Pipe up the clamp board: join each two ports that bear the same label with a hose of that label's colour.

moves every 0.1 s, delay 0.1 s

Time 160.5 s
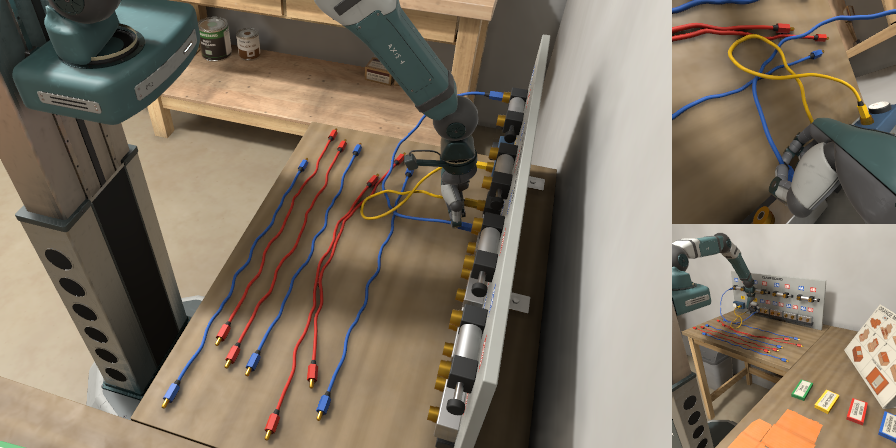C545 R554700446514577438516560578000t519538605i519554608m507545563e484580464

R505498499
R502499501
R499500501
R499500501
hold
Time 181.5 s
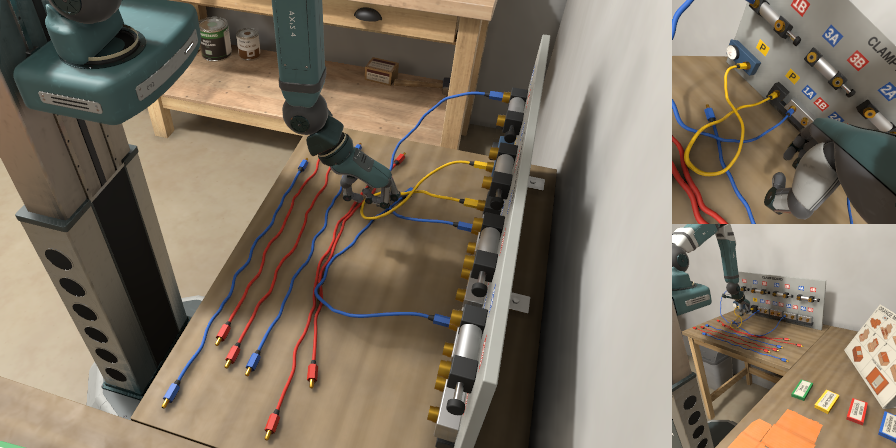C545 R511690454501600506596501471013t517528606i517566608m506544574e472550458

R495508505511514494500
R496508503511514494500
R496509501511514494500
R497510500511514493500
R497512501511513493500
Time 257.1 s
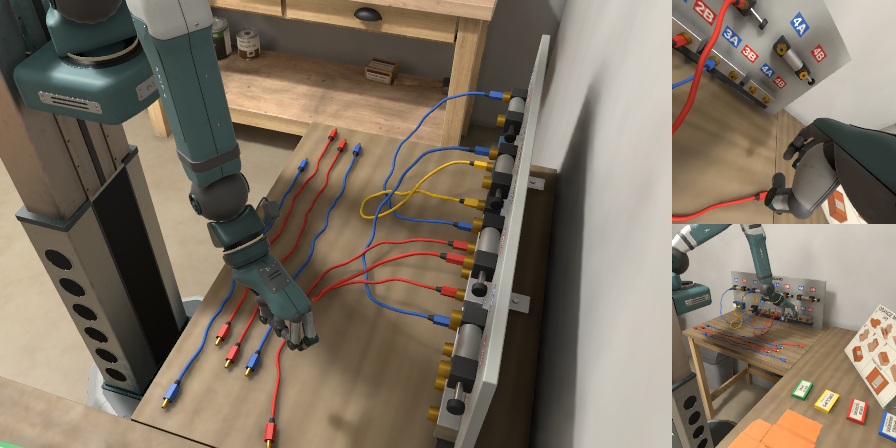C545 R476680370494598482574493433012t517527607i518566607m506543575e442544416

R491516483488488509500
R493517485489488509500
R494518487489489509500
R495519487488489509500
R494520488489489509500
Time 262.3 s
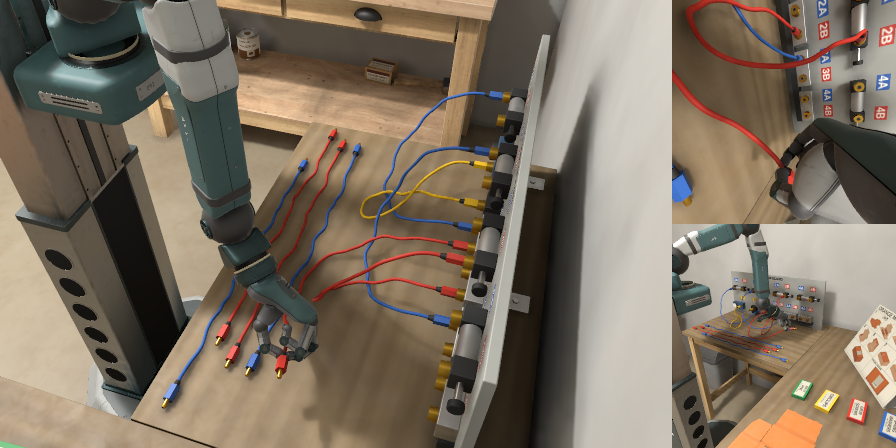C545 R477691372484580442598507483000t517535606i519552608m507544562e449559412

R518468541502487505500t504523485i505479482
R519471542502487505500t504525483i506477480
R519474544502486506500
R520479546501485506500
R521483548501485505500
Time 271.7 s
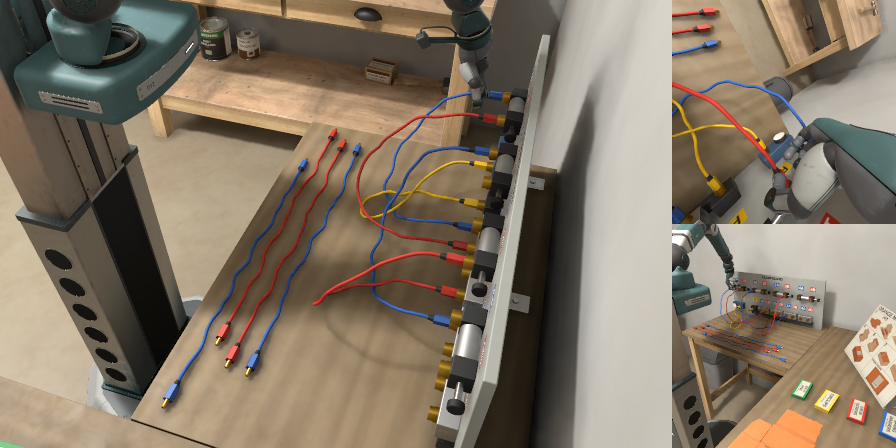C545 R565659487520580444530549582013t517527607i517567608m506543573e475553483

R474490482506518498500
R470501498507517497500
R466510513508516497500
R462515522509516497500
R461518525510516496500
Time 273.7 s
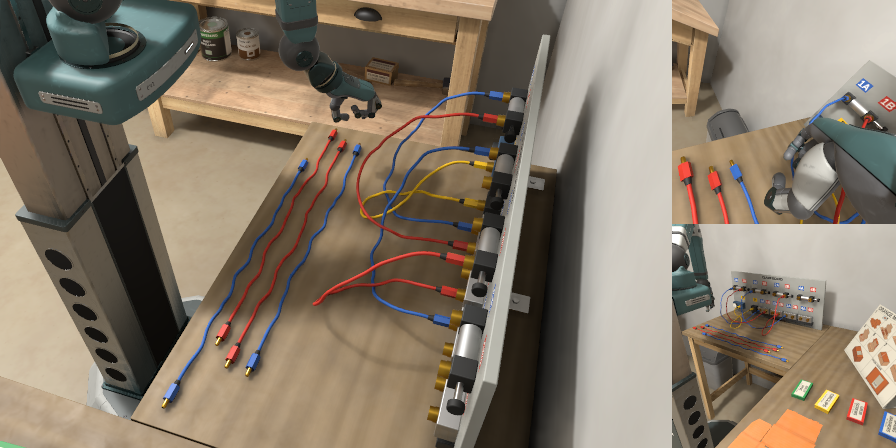C545 R507685514501599515599497513013t518527606i517567608m506543574e469546496

R494516505513513500500
R493516504514513500500
R493516504514513500500
R494518504514512500500
R494521504513511500500
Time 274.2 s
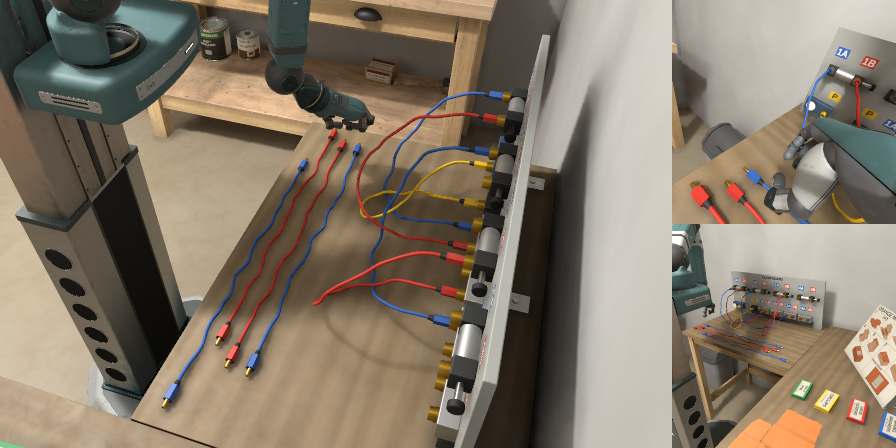C545 R503693518507592538599498487013t518527606i517567608m506543574e474558499

R496525503509507500500
R498526501
R500517500
R500506499500500500500
hold
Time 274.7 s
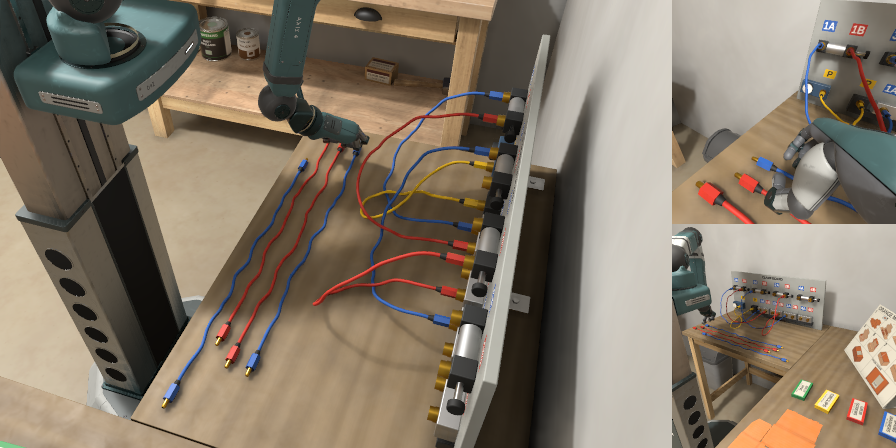C545 R502704520512587549597500476013t518527606i517567608m506543574e478573502

hold
R500500500
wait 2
R507507502501502503500
R514515505501503505500
R515519506501503506500
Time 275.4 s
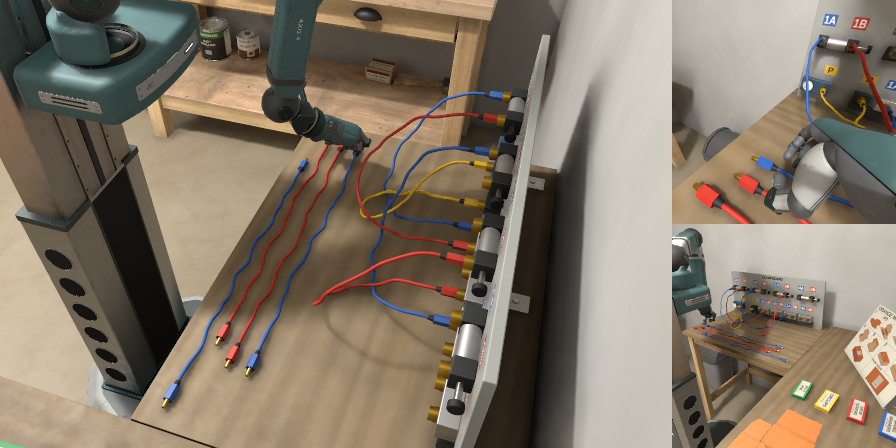C545 R504707520510586549597503475013t518527606i517567608m506543574e478574502

R512519504501503505500
R507517502
R503514500
R501509499
hold
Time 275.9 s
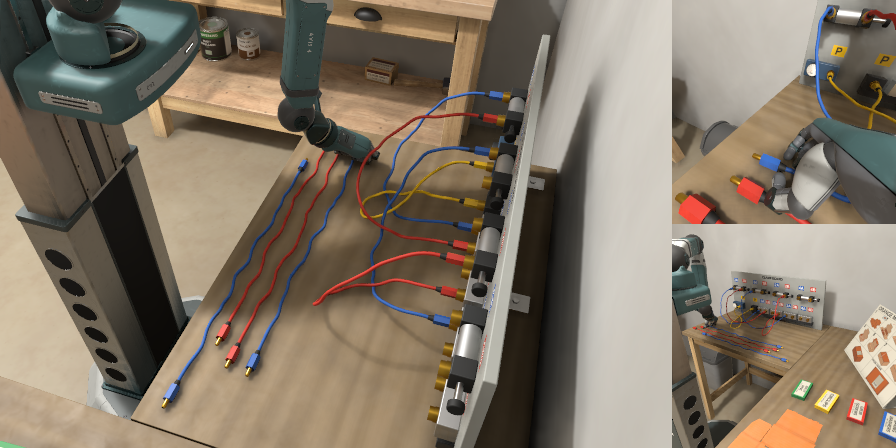C545 R508716522507586550596508472013t518527607i517566607m506543574e479581502

Rt500501500
Ri500500501
Rt500505500i500496501
R499502500
R499503500i501496501
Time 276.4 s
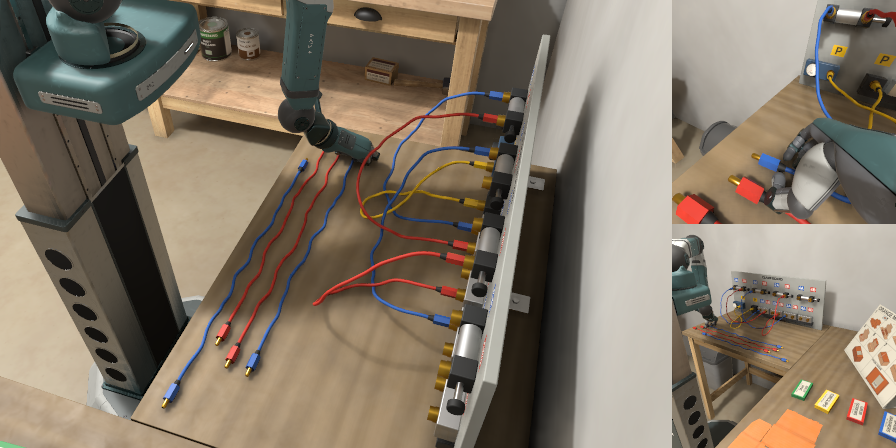C545 R508716522508586550596508472010t518529607i518564607m506543574e480582502

Rt500503499i501495500
hold
R500503500t499503499i500495500
Rt499498500i500496501
Ri500496501
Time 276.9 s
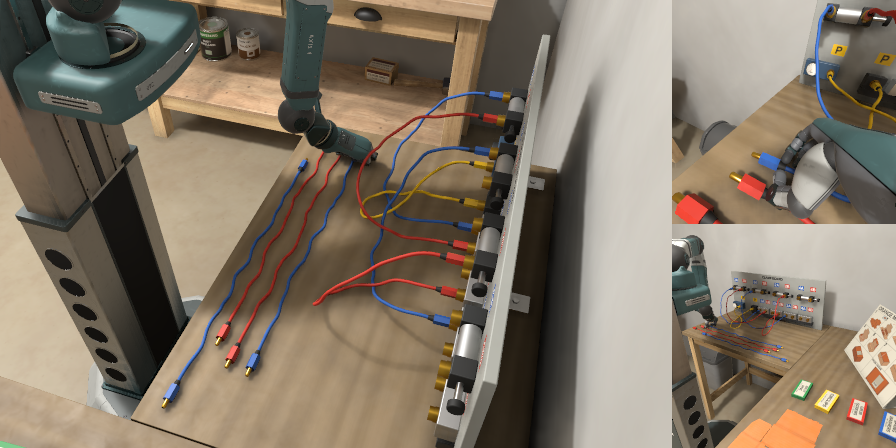C545 R508716522507586550596508472005t518531606i519558607m506543574e480582502

Ri500496501
Ri500496501
Ri500496500
Ri501496500
Ri500498500
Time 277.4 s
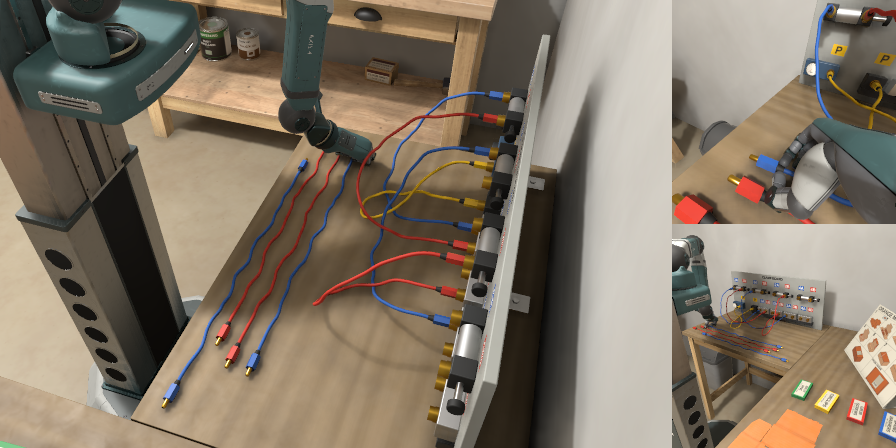C545 R508716522507586550596508472004t518529607i519552607m506543574e480582502

Rt500510496i501493496m500500499
Rt501520491i503486489m500500497
R500501500500500500500t503526485i505480483
Rt503525485i505479483m500500497
Rt503524485i505479482m500500497
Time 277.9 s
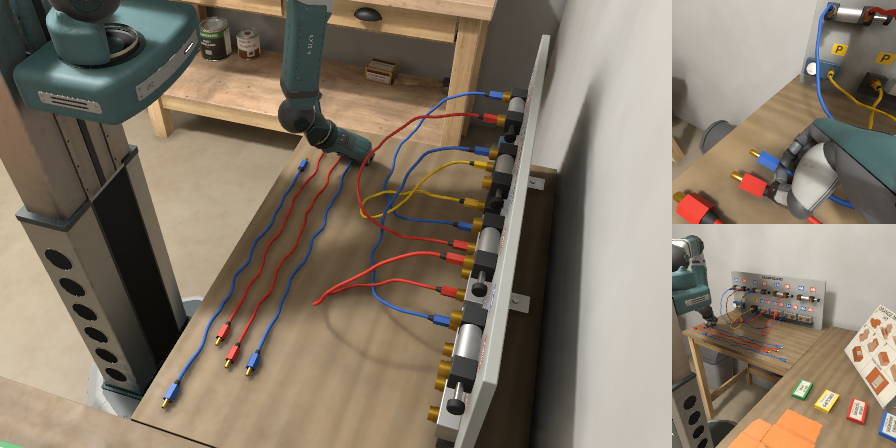C545 R508716522507586550596509472000t518534606i519550607m506543571e480582502

R500502500i505478482m500500497
R500502500t503524484i506477481m500500497
Rm500500497
hold
Ri506477480m500500497
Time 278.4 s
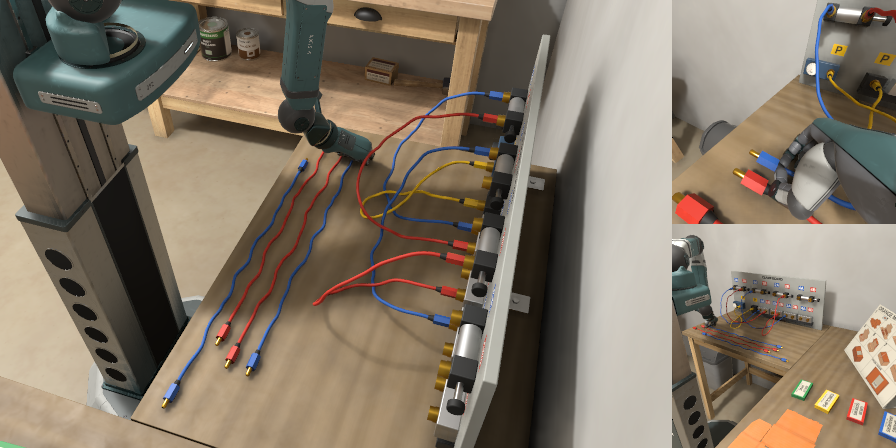C545 R508716522507586550596508472000t518534607i519551608m506544567e480582502

hold
R500501500
R499493498t503525483m500501498
R498481496500501500500
R498468492501504501500t503524483i506477480
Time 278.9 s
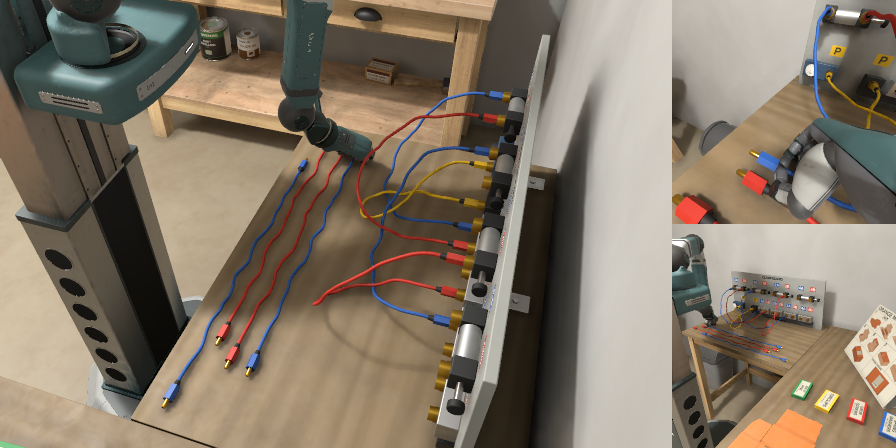C545 R508714521507587550595509471000t518535607i519551608m506544564e480581502

R498459488503507503500t503521487i505480484m500501498
R499454484504510506500t502517490i504483487
R501452481505513508500t502516490i504484488
R502454479506515508500t502518489i504481486
R502456477506516508500t503521486i505480483m500500501
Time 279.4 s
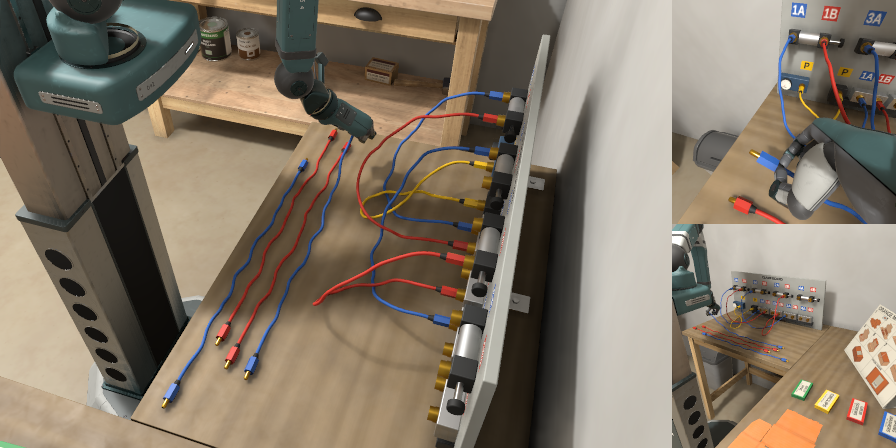C545 R508691513509584554588519456000t518534607i519551608m506545561e475558495

R504463473506516507500t503523484i505478481
R507470470505517506500t504525482i506476479
R510478465505517506500
R511484461504517506500
R513491458504517505500t503523485i505479482
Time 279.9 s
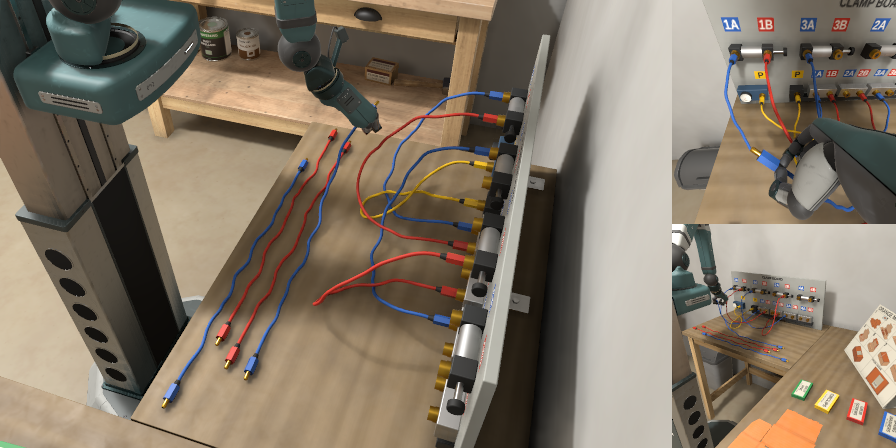C545 R511674498517579559567534434000t518535607i519551608m506545562e465538483

R514496455504518504500t502519488i504481485m500500499
R516499452503518504500t502515491i504484489
R516500450503518504500t501513493i503486491
R516500448504518503500t502515491i504484489
R516499448504518503500t502518489i504482486m500500501
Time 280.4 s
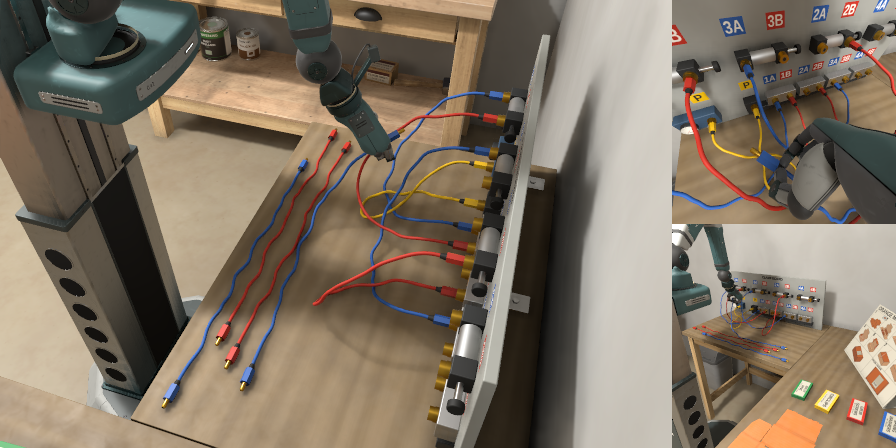C545 R520672473530577556539544419000t517534607i519551609m506545561e464536470

R516499447504518503500t503521487i505480484
R516500446504518503500t503523485i505479482
R516501446504517503500t504525483i506477480
R516502447504517503500t504526481i506477478
R512510453505517503500
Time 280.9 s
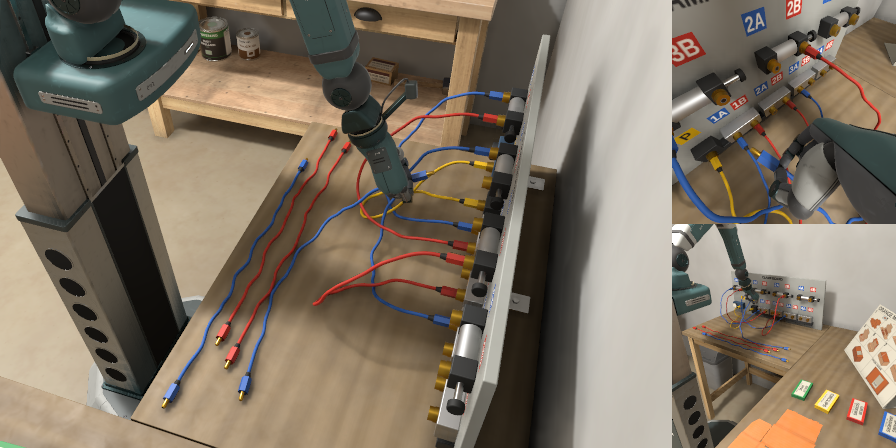C545 R529672446544575550508552415000t518534607i519550608m506545562e465539456

R507520460506517504500t504526482
R501533469506517504500
R497543477506517504500
R498546483506515504500
R502544486505513504500
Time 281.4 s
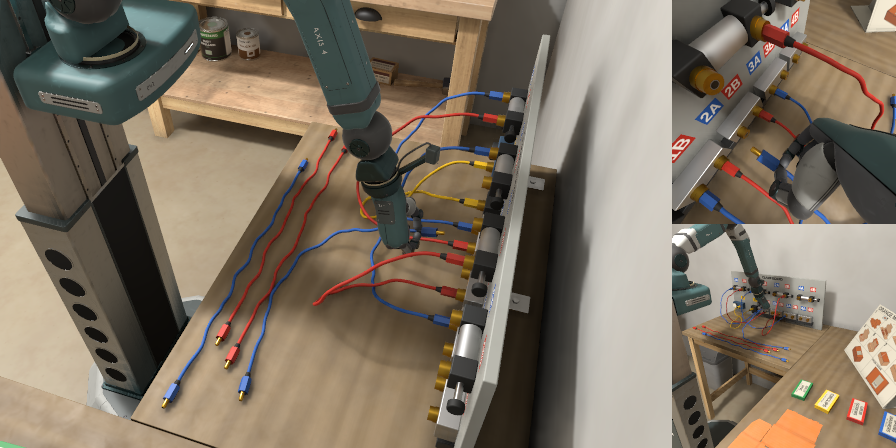C545 R532688429553573543477561424000t518535607i519550608m506545562e470552446

R510534488503509502500
R517521490
R514509493500500500500
hold
R501500499500500500500
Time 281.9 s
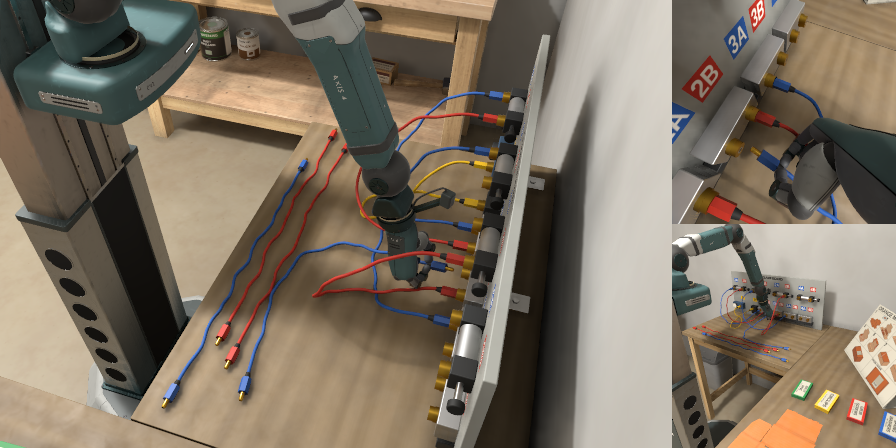C545 R538701424555573540468563429000t518535607i519550608m506545562e476568442

hold
hold
hold
R502500500499496501500
R503501499499493502500
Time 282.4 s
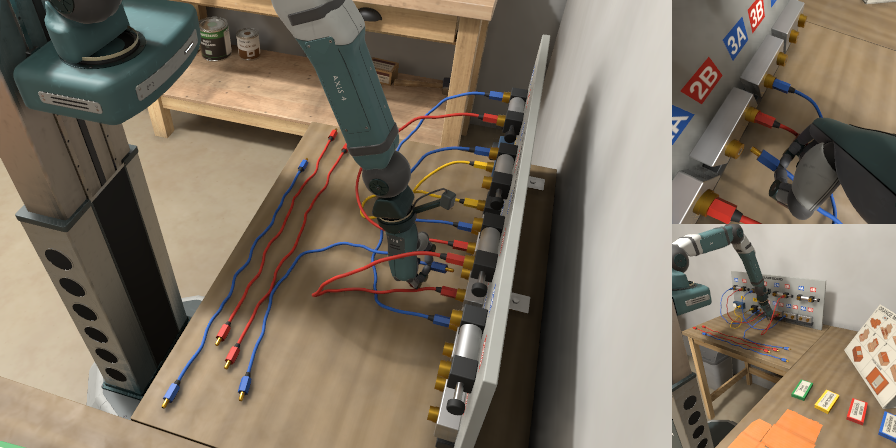C545 R538701424555573540468563429000t518535607i519550608m506545562e476568442

R504502498498491503500
R504503498498489503500
R505502499498489503500
R505501499499491502500
R504500499499494501500
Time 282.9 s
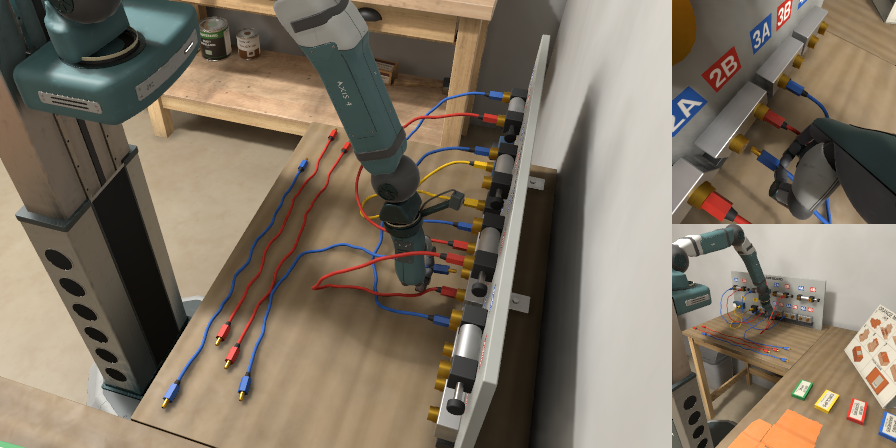C545 R538702423544577546477560423000t518535607i519550608m506545562e476570441

R503500500
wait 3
R504499500
R505499500
R507499500
R508499499
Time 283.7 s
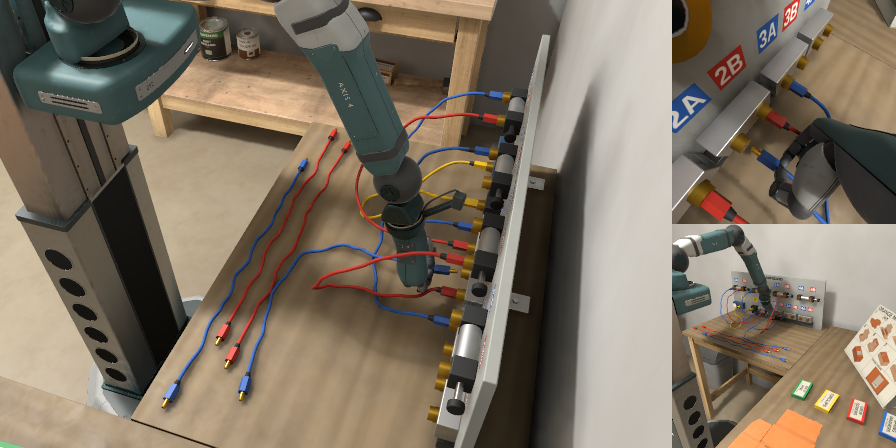C545 R539702423542577547478559423000t518535607i519550608m506545562e476571441

R509499498
R509499498
R508499499
hold
hold
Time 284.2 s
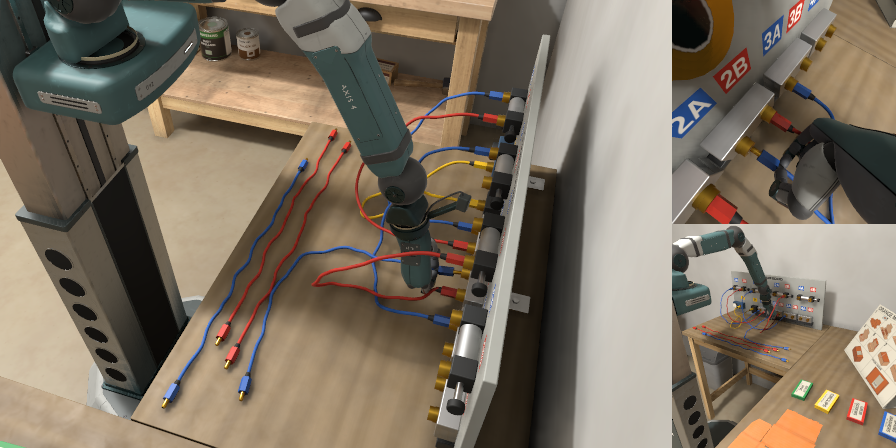C545 R540702422543577547477560423000t518535607i519550608m506545562e476572441

R501498501
R497498503
R498498503
R500499503
hold
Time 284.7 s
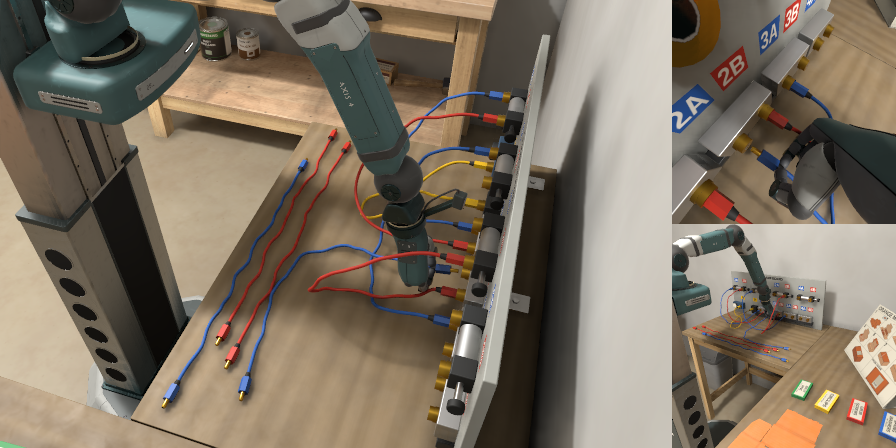C545 R539702423543577547478559423000t518535607i519550608m506545562e476571441

hold
R502500501
hold
hold
R503500498499496500500
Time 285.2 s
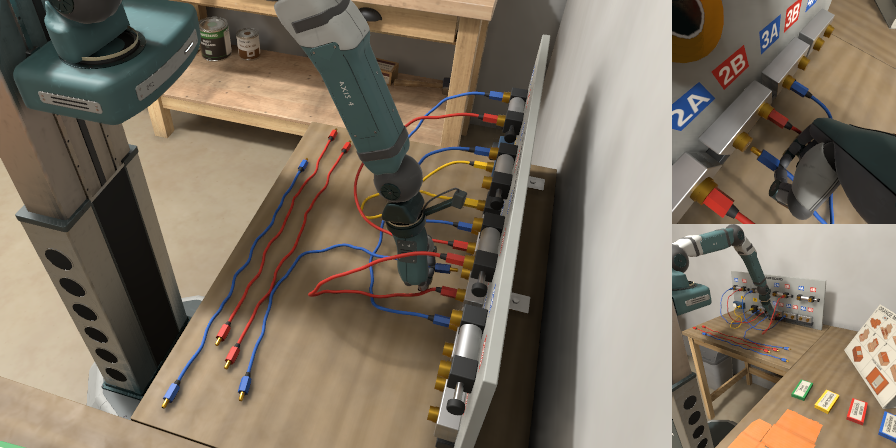C545 R539702423542577547479559422000t518535607i519550608m506545562e476571441

R503501496498493500500
R505501496498494500500
R507500498
R509499498
R510498498
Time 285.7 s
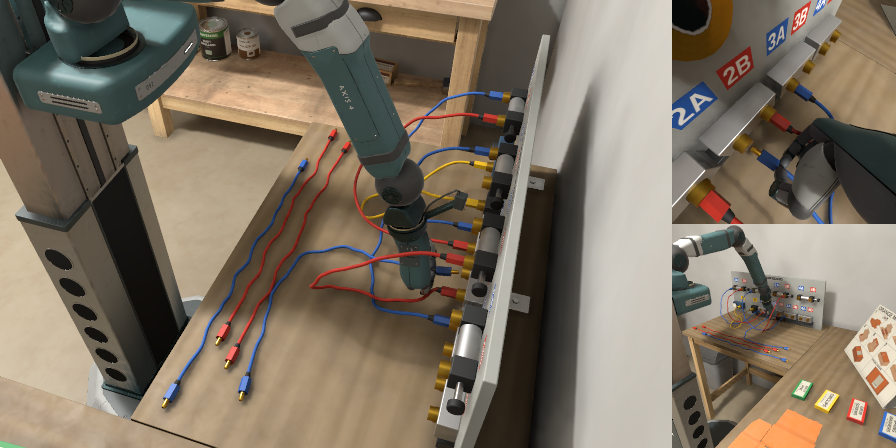C545 R539702422540578548483558420000t518535607i519550608m506545562e476572440

hold
hold
hold
hold
hold
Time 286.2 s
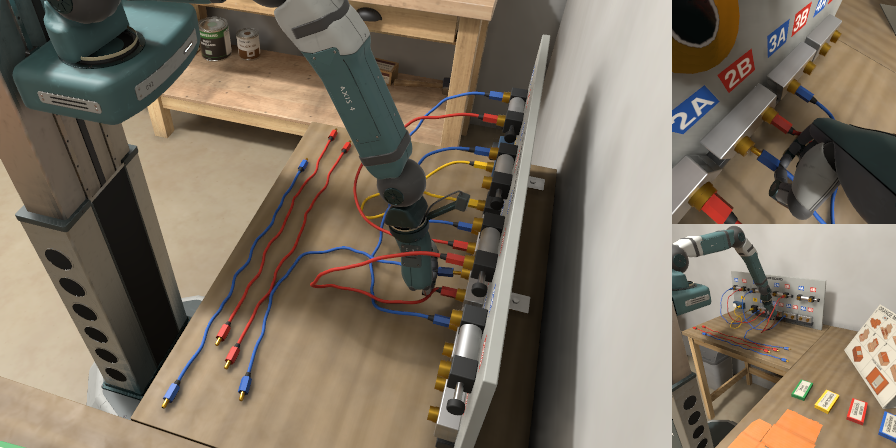C545 R540702422540578548482558421000t518535607i519550608m506545562e476572440

hold
hold
hold
hold
hold
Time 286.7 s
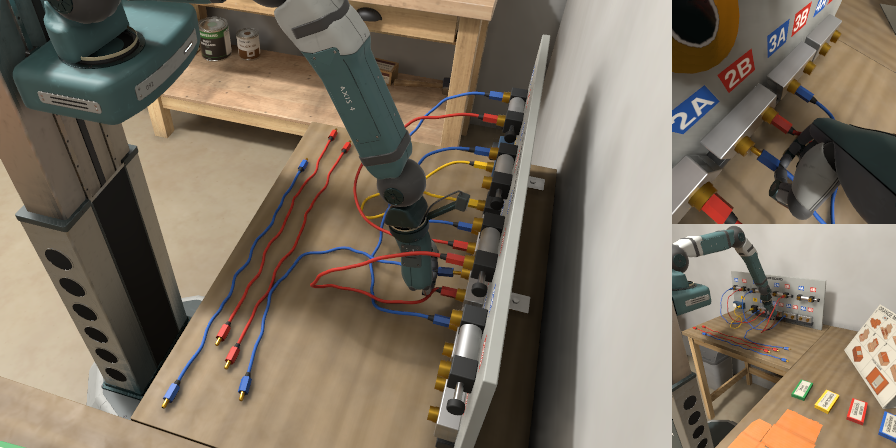C545 R540702422540578548482558421000t518535607i519550608m506545562e476572440

R502498502
R497498503
R498499504
R501499503500497501500
hold
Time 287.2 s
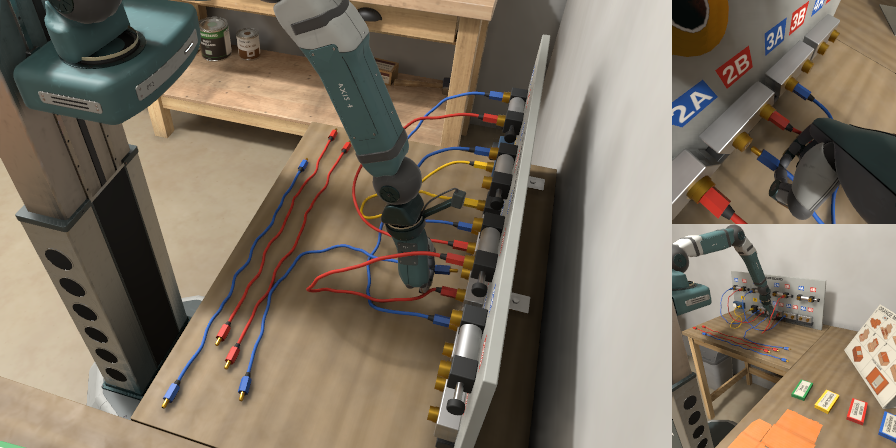C545 R538702423540578548483558420000t518535607i519550608m506545562e476571441

hold
hold
hold
hold
R503500500
R504500498
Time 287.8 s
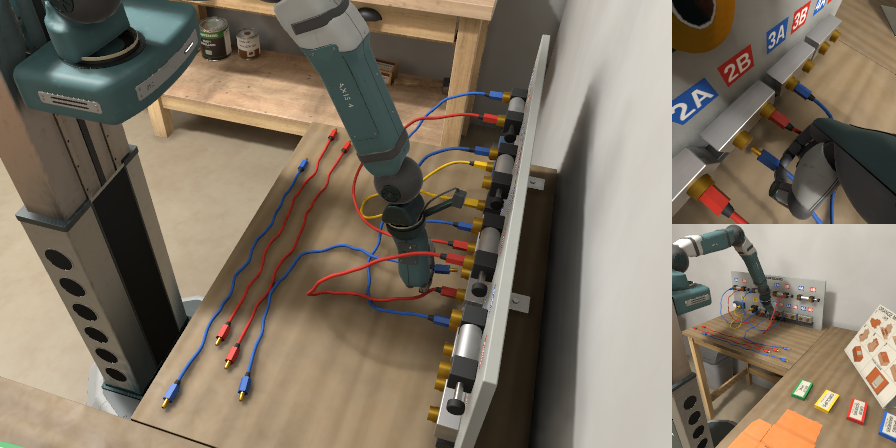C545 R538702423539578549483558420000t518535607i519550608m506545562e476571441

R506500498
R507499499
R508499499
R509499498
hold
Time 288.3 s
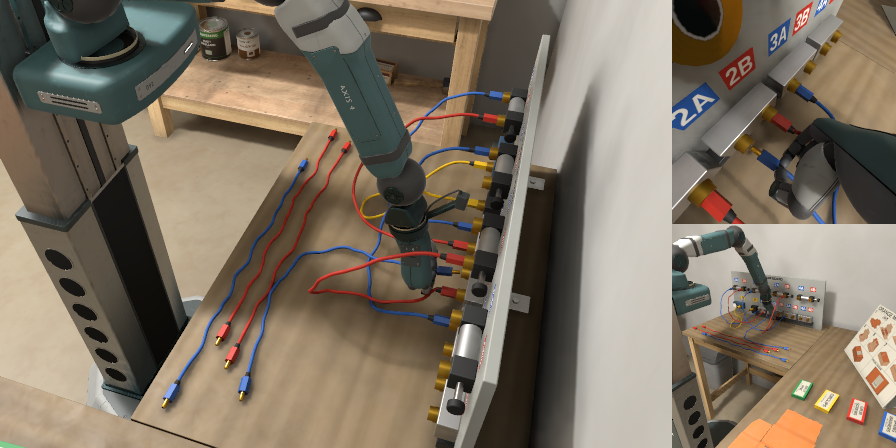C545 R540702422539578549482558421000t518535607i519550608m506545562e476572440

R507499499
hold
hold
hold
hold
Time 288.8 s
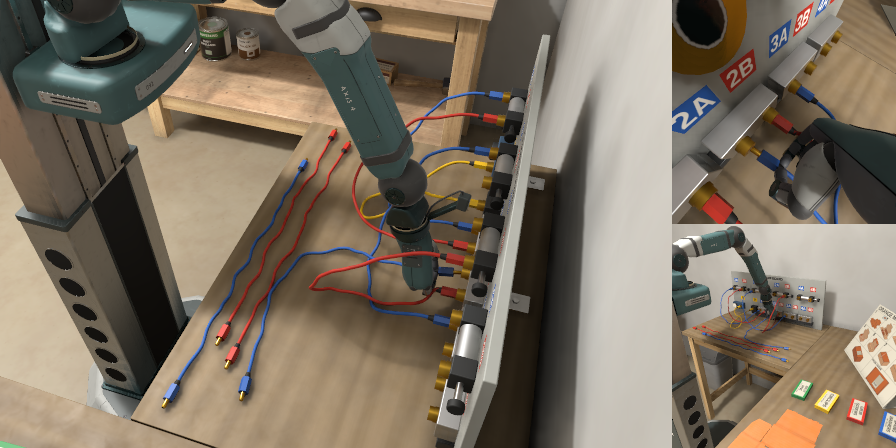C545 R540702422539578548482558421000t518535607i519550608m506545562e476573440

R505498501
R501499502
R497499503
R498499503
R501499503
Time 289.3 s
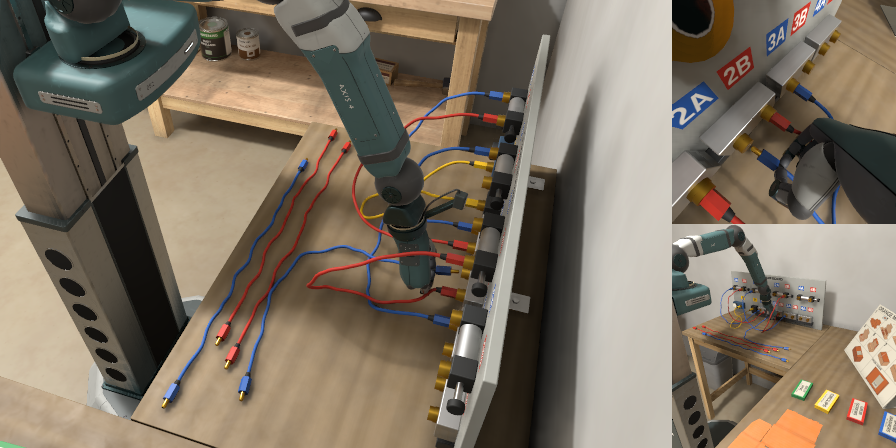C545 R539702422539578548483558420000t518535607i519550608m506545562e476571440

hold
hold
hold
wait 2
R503500500
R504500499
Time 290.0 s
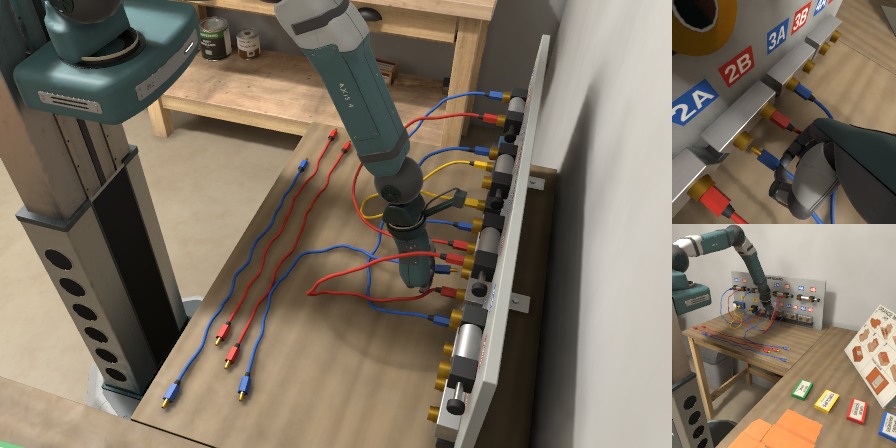C545 R539702423539578549483558420000t518535607i519550608m506545562e476571441

R505500499
R506500499
R508500499
R509500499
R508499499
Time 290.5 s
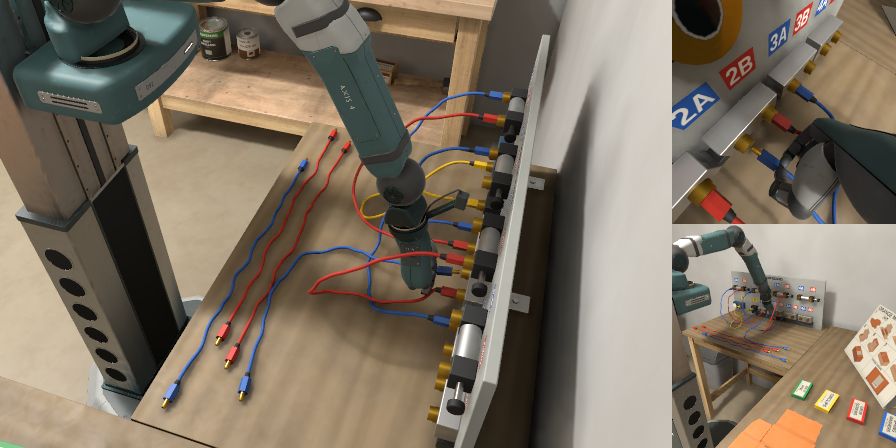C545 R540702422539578549483558420000t518535607i519550608m506545562e476572440

hold
hold
hold
hold
hold
